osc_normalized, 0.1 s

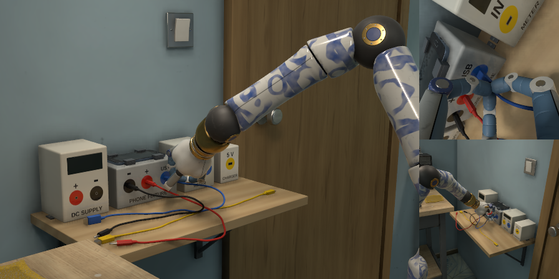R 675 90 53, 77 -10 -63, -63 3 -77, 1, tips 0 -4 130, 9 6 132, -8 6 132. Base. Camera -285 869 398, 72 -67 -20, -68 -73 0

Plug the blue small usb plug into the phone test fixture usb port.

[0.000, 0.000, 0.000, 0.000, 0.000, 0.000, 1.00, 0.000, -0.015, 0.012, 0.015, 0.009, 0.015, -0.016, 0.012, 0.016, 0.000, 0.000, 0.000]
